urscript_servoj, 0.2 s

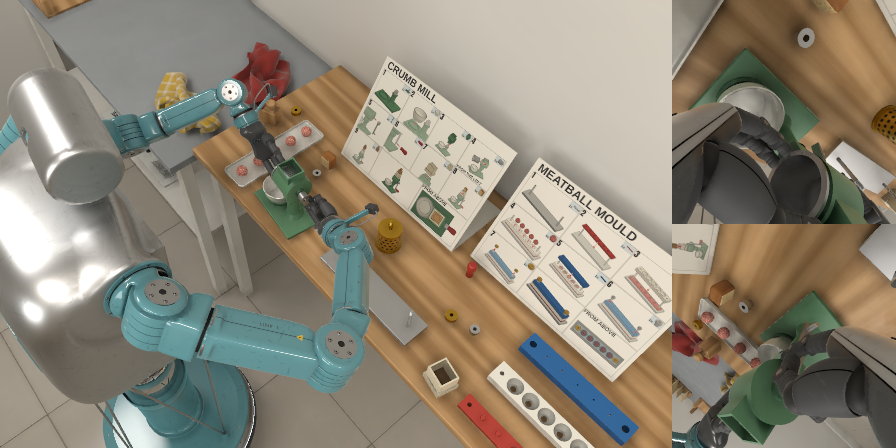R joints 67 49 -83 94 139 -36 94, 493 -65 1030, 7 97 23, 11 23 -97, 0, tips 32 78 94, 30 109 122, 5 40 64. L joints 44 20 -29 80 83 -87 112, 504 44 1001, -12 -99 -1, -3 -1 100, 61, tips 15 -9 124, 24 -85 125, 6 -85 125. Torso joints 357. Base. Camera -13 -752 2150, 37 42 -83, 76 -65 1
servoj([1.1734, 0.8607, -1.4558, 1.6440, 2.4257, -0.6257, 1.6460]) # right
rq_move(255) # right
set_thumb([0.032, 0.078, 0.094]) # right
set_index([0.030, 0.109, 0.122]) # right
set_middle([0.005, 0.040, 0.064]) # right
servoj([0.7701, 0.3559, -0.5004, 1.3970, 1.4560, -1.5140, 1.9514]) # left
rq_move(93) # left
set_thumb([0.015, -0.009, 0.124]) # left
set_index([0.024, -0.085, 0.125]) # left
set_middle([0.006, -0.085, 0.125]) # left
set_torso([0.357])
set_base([0.000, 0.000, 0.0000])

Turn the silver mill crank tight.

servoj([1.1933, 0.9255, -1.5286, 1.7862, 2.4223, -0.5284, 1.6613]) # right
set_thumb([0.033, 0.078, 0.095]) # right
set_index([0.028, 0.110, 0.121]) # right
servoj([0.7696, 0.3562, -0.5010, 1.3989, 1.4550, -1.5138, 1.9526]) # left
rq_move(132) # left
set_thumb([0.016, -0.026, 0.123]) # left
set_index([0.022, -0.076, 0.125]) # left
set_middle([0.006, -0.077, 0.124]) # left
set_base([0.000, 0.000, 0.0001])
